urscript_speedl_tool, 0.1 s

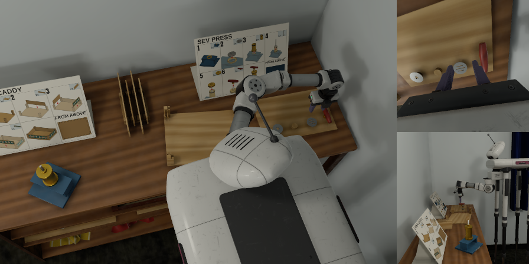R 582 1628 912, 0 100 -2, 98 1 21, 44. Base. Camera 1714, 4 90 44, 100 -4 0

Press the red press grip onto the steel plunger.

speedl(in_tool([-0.044, 0.143, 0.031, 0.01, -0.01, -0.03]), a=5)
rq_move(153)
set_base([0.000, 0.000, 0.00])
